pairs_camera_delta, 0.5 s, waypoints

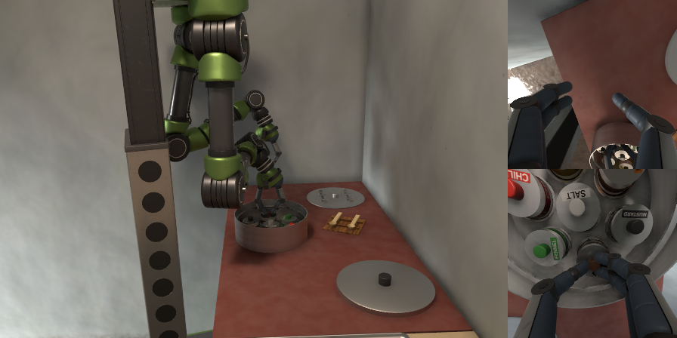R 53 142 1492, 0 96 27, -100 -3 9, 6, tips 0 -12 144, 12 11 146, -12 11 146. L 35 -31 1691, -13 92 37, 93 24 -27, 58, tips 0 38 145, 12 -37 147, -12 -37 147. Base. Camera 1448, -3 -95 -30

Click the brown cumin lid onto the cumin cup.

R: position x=+0 y=-5 z=-2 rotation rx=-0.4 ry=-0.1 rz=+0.3 grip=-6 thumb thumb_x=+0 thumb_y=+12 thumb_z=-5 index index_x=+0 index_y=-9 index_z=-4 middle middle_x=+0 middle_y=-10 middle_z=-4 | L: position x=+1 y=+0 z=+1 rotation rx=+0.0 ry=+0.0 rz=+0.1 grip=+1 thumb thumb_x=+0 thumb_y=+0 thumb_z=+0 index index_x=+0 index_y=+0 index_z=+0 middle middle_x=+0 middle_y=+0 middle_z=+0 | base forward=+0 left=+0 turn_left=+0.0
